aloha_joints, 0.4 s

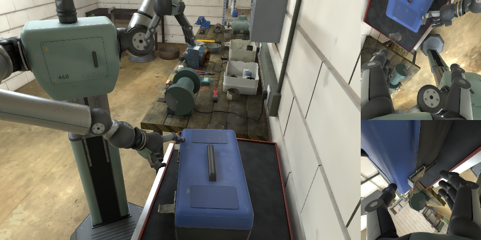R joints 93 6 -111 94 -22 18 -83, 403 242 1106, -27 70 -67, -12 -71 -69, 92, tips 0 -63 145, 23 47 147, 0 47 147, -23 47 147. L joints 17 147 28 126 -81 71 -131, 288 292 1456, 0 -1 -100, 0 -100 1, 126, tips 0 76 145, 23 -74 147, 0 -74 147, -23 -74 147. Torso joints 891. Camera 1087 11 1687, -79 31 -53, 37 93 0
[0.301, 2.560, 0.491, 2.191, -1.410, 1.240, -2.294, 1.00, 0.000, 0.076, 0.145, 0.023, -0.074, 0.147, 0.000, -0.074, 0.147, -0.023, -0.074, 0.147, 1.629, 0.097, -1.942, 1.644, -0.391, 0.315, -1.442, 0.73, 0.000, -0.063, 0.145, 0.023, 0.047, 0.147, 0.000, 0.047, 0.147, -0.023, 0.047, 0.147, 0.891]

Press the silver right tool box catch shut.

[0.295, 2.553, 0.488, 2.193, -1.405, 1.231, -2.289, 1.00, 0.000, 0.076, 0.145, 0.023, -0.074, 0.147, 0.000, -0.074, 0.147, -0.023, -0.074, 0.147, 1.489, 0.198, -2.024, 1.497, -0.184, 0.415, -1.750, 0.68, 0.000, -0.055, 0.145, 0.023, 0.047, 0.146, 0.000, 0.047, 0.147, -0.023, 0.047, 0.147, 0.893]
